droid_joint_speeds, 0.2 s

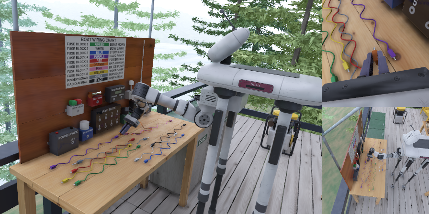R joints -30 108 119 106 107 94 -145, 760 20 57, 24 66 -71, 94 -35 -1, 13. Torso joints 624. Base. Camera -141 1242 732, 44 -85 -30, -87 -49 11

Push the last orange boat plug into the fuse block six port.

[-0.25, 0.11, -0.13, 0.32, 0.37, -0.24, 0.46, 1.00, -0.007, 0.000, 0.000, 0.00]
